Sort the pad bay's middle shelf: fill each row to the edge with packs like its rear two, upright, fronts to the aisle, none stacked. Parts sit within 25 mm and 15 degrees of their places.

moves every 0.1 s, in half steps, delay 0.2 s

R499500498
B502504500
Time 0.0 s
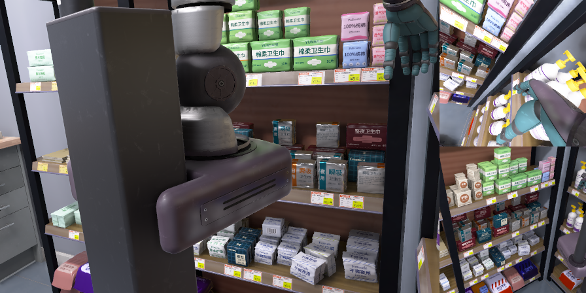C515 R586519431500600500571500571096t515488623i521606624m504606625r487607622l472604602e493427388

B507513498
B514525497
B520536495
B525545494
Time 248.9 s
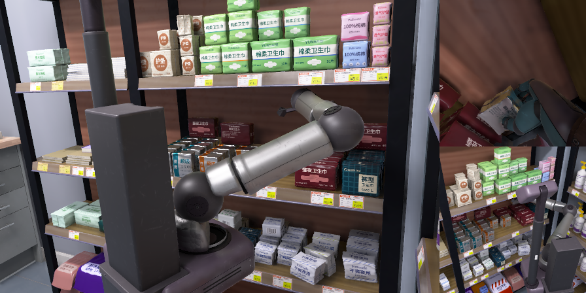C515 R590574569547583530535451580040t516517625i521572625m504572625r487568622l472568609e559547440

R489496494500496497500
R478494487500490494500
R459494480499480490500
R441492474501472486500
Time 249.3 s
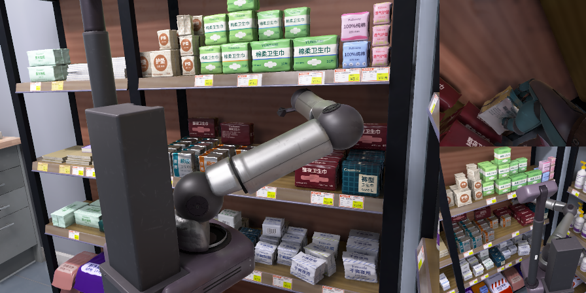C515 R588574568547583531532451581040t516517625i521572625m504572625r487568622l472568609e559547439

R420492469501464483500
R402492463501456480500
R390494458497450479500e485484431
R381494454494448478500e475470432
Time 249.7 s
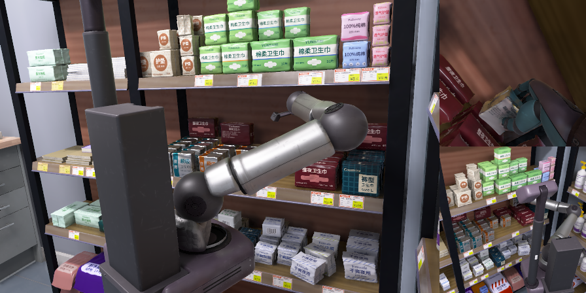C515 R577572564548578540512449585040t516517625i521572625m504572625r487568622l472568609e558545430

R377494453489446481500e460446439
R377494453484446482500e447430448
R381496457483446483500e459448459
R384498460483446486500e494502471
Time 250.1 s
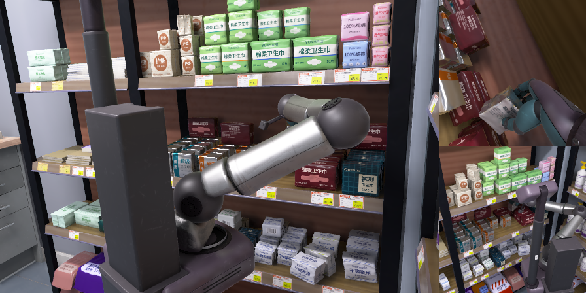C515 R556571557543575550479454586040t516517625i521572626m504572625r487568622l472568609e552538419

R384500463482444489500e532560485
R382504464482440489500e553596507
R379510467482438492500e559606526
R381516473483436496500
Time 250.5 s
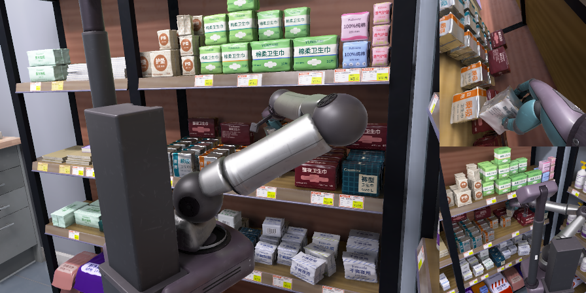C515 R537572551533577554449466579040t516517625i521572626m504572625r487568622l472568609e553543416

R388526478484436500500
R398534485485436505500
R418540494487438509500
R440546504488440513500
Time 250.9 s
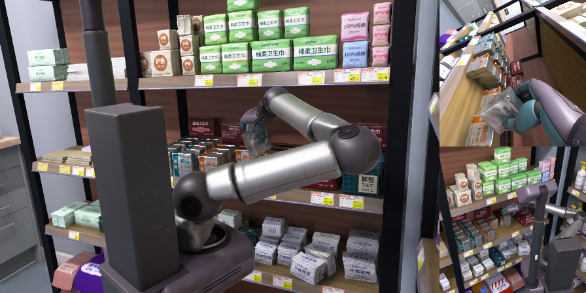C515 R517576548514582556424473559040t516517625i521572626m504572625r487567622l472568609e562559424

R468550512487442519500
R489552518487442522500e510616594
R508554522487444525500
R521556524485448526500
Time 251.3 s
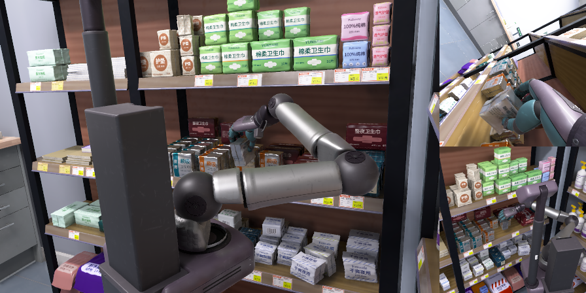C515 R509584549488586550411468532040t516517625i521572626m504572625r487567622l472568609e566577438

R527552522487456522500
R526546517487464516500
R520538511492476509500
R511532506
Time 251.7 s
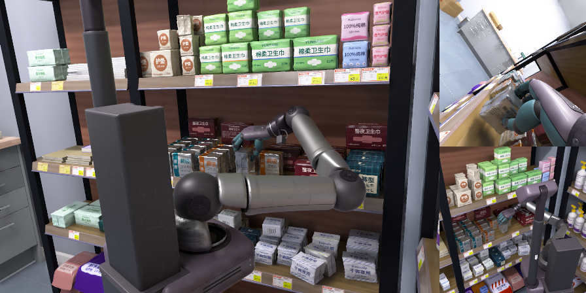C515 R512593553464586537410458509040t516517625i521572626m504572625r487567622l472568609e565590452

R504528502497496503500
R502522499i500499500
R502514499t499499500i500505501m500505501r500506501l500505501
Rt499490500i500514501m500514501r500518501l500516501
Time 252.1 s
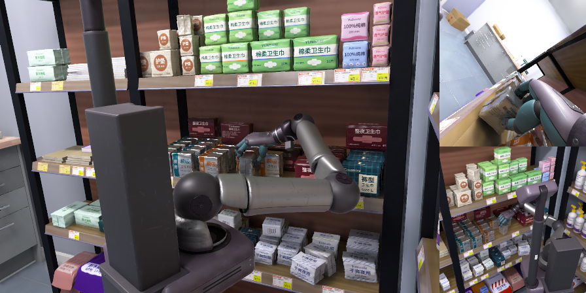C515 R514599554459585533411455505040t516517625i521572626m504572625r487567622l472568609e564593455

Rt499484499i500520499m500518500r501524500l500524498
Rt500485499i500517498m500516499r501519499
Ri500509499r501511499
Rt500496500l500504499
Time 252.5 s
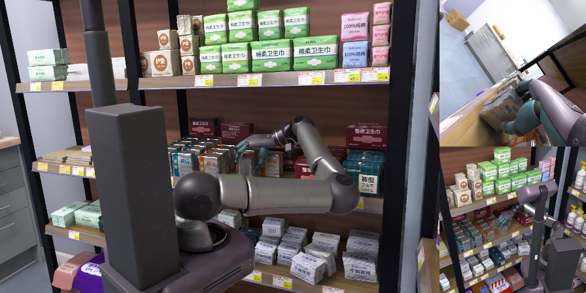C515 R514600554459585533411455506072t515504625i521591625m504590626r488590622l472591609e564593455

Rt500499500r500502500l500502499
hold
hold
hold
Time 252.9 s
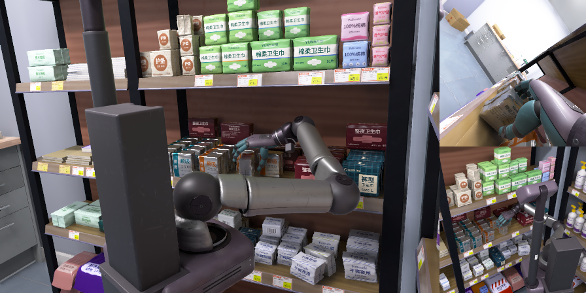C515 R514600554460585533411456506079t515500624i521594625m504593625r488594622l473592608e564593455

R499488498
R499478498e500494506
R499468498e499490508
R497464497502502499500t500502500r500497500l499502499
R497464497502512493500t500506500i500497500m500498500
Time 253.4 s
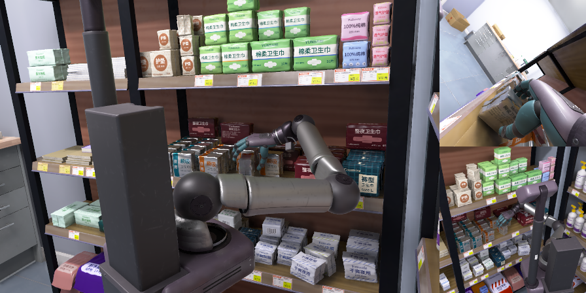C515 R514597554460585533411456506079t515500624i521594625m504594625r488594622l473591608e564592456

R500468497502526487500t500502500r500498500
R500472497501542480500t500505500m500498500
R502478499500554476500t500499500
R500480500501562473500e507410425
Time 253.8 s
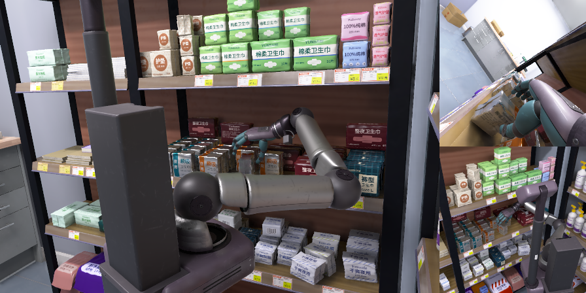C515 R514592554467587536409460514073t515503624i521591625m504592625r488592622l473590609e565586451

R498482501498566473500e498390430
R497482503496568474500e484366442
R494482505493568477500
R492482507491568481500
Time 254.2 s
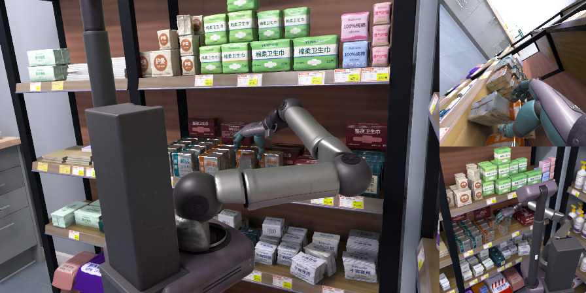C515 R515589554495591542415474546073t515503624i521591625m504591625r488592622l473590609e565568440

R491482508490570485500
R489484509491570489500e396310502
R486484512490570495500e378324518
R485486513492572499500e369346532
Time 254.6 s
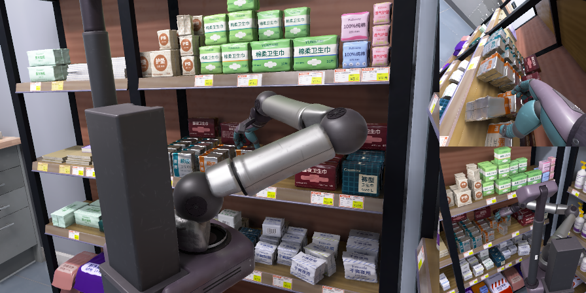C515 R516586556521592533438487577073t515503624i521591625m504591625r488592622l473590609e553536437

R483488514493572504500e365368540
R482490513497574505500e370394546
R482492513499574508500
R482494510502574511500
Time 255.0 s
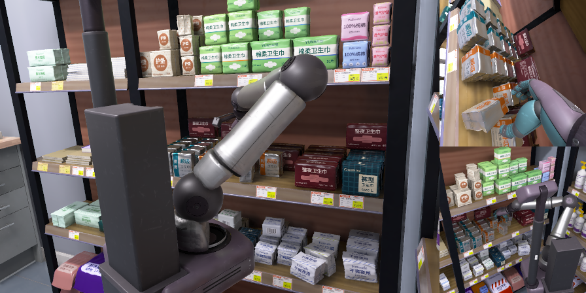C515 R514585557532593516475492596073t515503624i521591625m504591625r488592622l473590609e531513443

R482496510505572512500
R484496509509572513500e437476549
R485498505512572514500e452488549
R489498502515572514500e463494545
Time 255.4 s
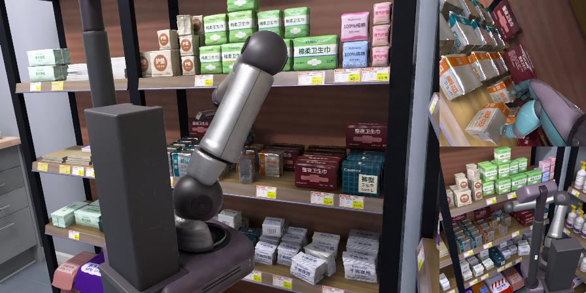C515 R511584559530595503517491598073t515503624i521591625m504591625r488592622l473590609e516504452

R492498499516570513500e469498543
R492498497520570511500
R495498494525568510500
R496498490528568508500
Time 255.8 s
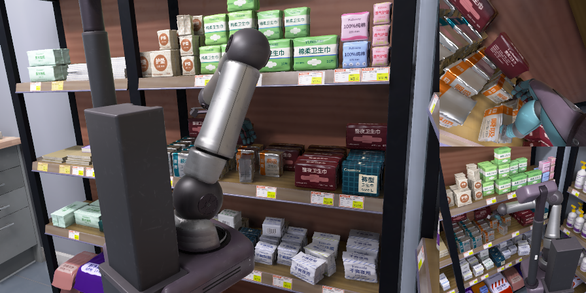C515 R509584560523597500556487581073t515503624i521591625m504591625r488592622l473590609e510504459

R498498489530566504500e482506537
R500496487533566501500e486508541
R500496487533566498500
R500496484533566495500
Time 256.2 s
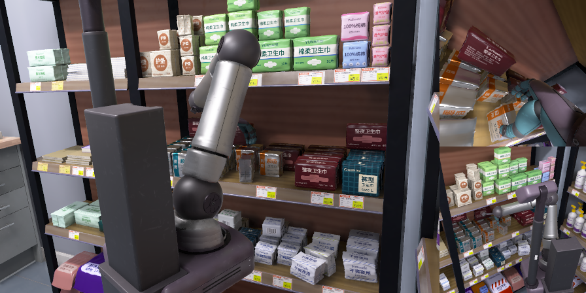C515 R508584559520598507584479550073t515503624i521591625m504591625r488592622l473590609e507504465

R501496483532564491500
R501498483531562487500
R500498484529558485500
R498500486522548486500
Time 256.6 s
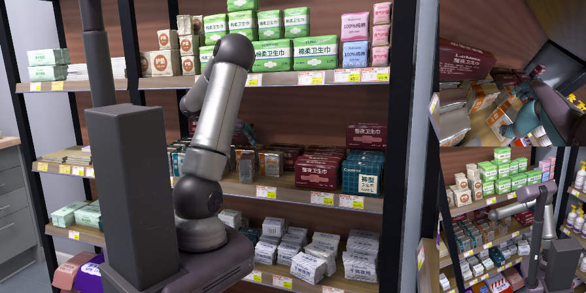C515 R508584557528594517595470511073t515503624i521591625m504591625r488592622l473590609e504506473

R498500489516534488500
R501500492509520492500
Re503510513
hold
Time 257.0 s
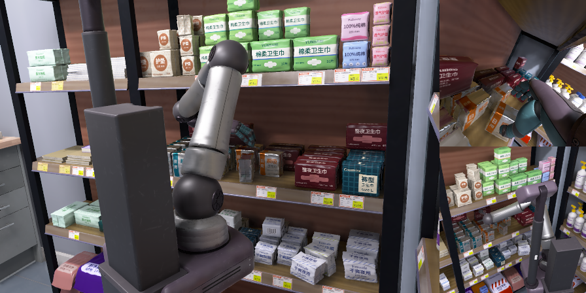C515 R509584556540589519591463482073t515503624i521591625m504591625r488592622l473590609e501509480

hold
hold
hold
hold
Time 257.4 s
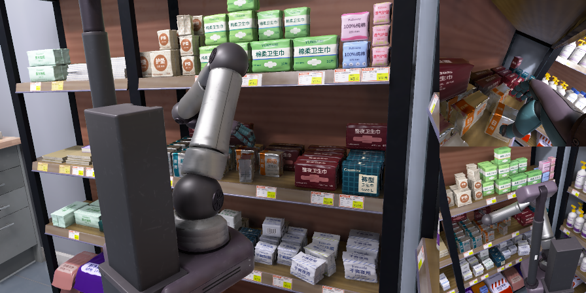C515 R509584556542589519590462479073t515503624i521591625m504591625r488592622l473590609e502510481

hold
hold
R502498496
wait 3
R505504493
R512510490501498502500
R518522487500496503500
R519532486
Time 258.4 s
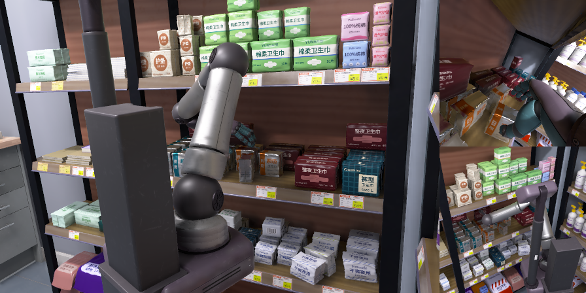C515 R509584555542589519590462479073t515503624i521591625m504591625r488592622l473590609e502509480

R514542488500496500500
R506544492500498500500t500505500i500495500m500495500r500495500l499498500
R502542496
R500538497t500505500i500495500m500495500
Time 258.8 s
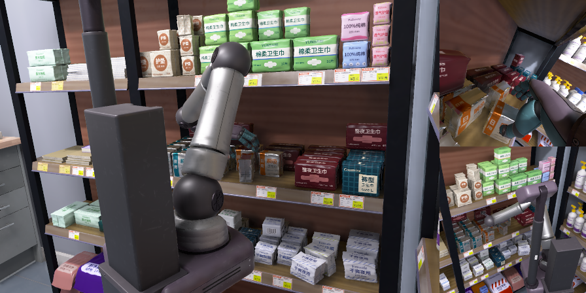C515 R512590554541589520591463481073t515503624i521591625m504591625r488592622l473590609e503510481

R500532497t500504500i500498500m500499500r500498500
R500526497t500508500i500496500m500498500
R500516497t499500500i500499500m500499500
Rt500498500i500501500l501498500
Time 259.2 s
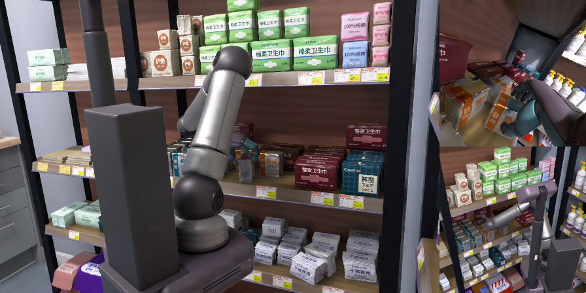C515 R512597553541589520591463481062t515509624i521585625m504586625r488587622l473584611e504512484

Ri500502500l499503499
Rt500506500i500494500m500494500r500494500l499502498
Rt500512500i500488500m500488500r500488500l498498498
Rt500512500i500488500m500488500r500488500
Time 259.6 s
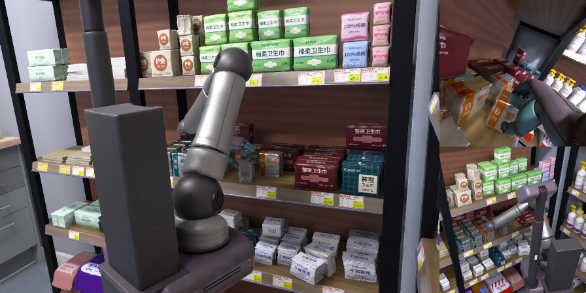C515 R512598553541589520591463482061t515509624i521585625m504585625r488586622l474582611e504513484

Rt500503500i500499500m500499500r500494500l500494499
Rt500508499i500497500m500499500r500496500l500494500
Rt501513498i500495499m500498499r500496500l500494500
Ri500493499
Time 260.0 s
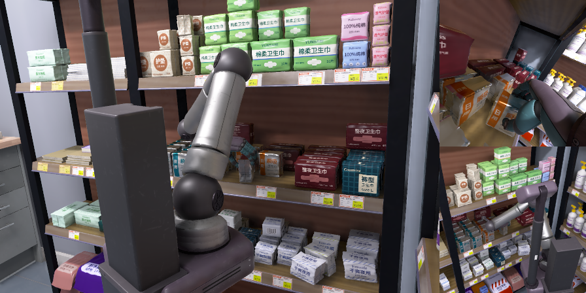C515 R512598553541589520591463481046t515516625i521577626m504577625r488575622l473578609e504513484

R500490497t501512498i500494499m500496499l500497500
R500482497t500510498i500494499m500496500r500497500l500498500e505496493
R500468497r500497500l500498500
R500462497t500509498i500495499r500496500l500498500
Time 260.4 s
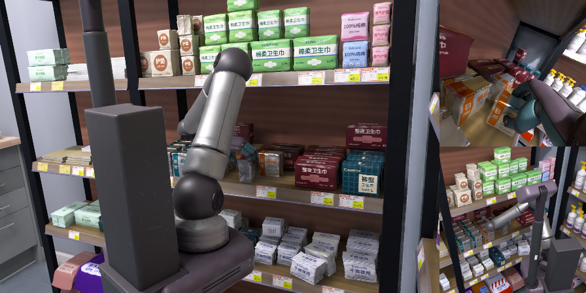C515 R512598553541589520591463481036t516523624i521572625m504575625r488572622l472572609e504512484

R499462496t500509498m500496499l500498500
R499468496i500496499
R500478497i500496500
Rr500497499l500499500
